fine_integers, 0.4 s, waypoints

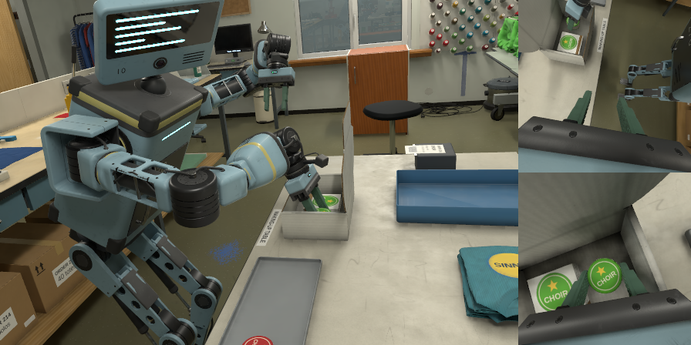R 579 -69 889, 41 -5 -91, -10 -100 1, 54. L 389 257 1098, 1 -52 -86, -100 0 0, 46. Base. Camera 787 -1050 1412, -32 87 -36, 95 30 -12
57908,-6872,88921,30404,-1473,6642,5448,38918,25715,109751,19196,-19141,5396,4647,0,0,0

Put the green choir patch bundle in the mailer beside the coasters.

57957,-6793,87284,30419,-1476,6623,6648,38887,25726,109769,19192,-19142,5400,4647,-5,-5,-1
